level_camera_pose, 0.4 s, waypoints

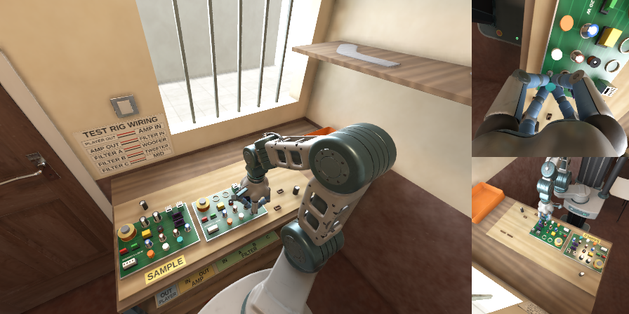R 68 631 443, 1 100 1, 4 -1 100, 13, tips 0 -16 156, 16 0 157, 0 16 157, -16 0 158. Base. Camera 714, 0 65 76, 100 0 0
R517658361501600501504499600013t500500500i500500500m500500500r500500500 B500500500

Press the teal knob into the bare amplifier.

R516658360500600500504500600000t500521488i464500475m500465475r536500474
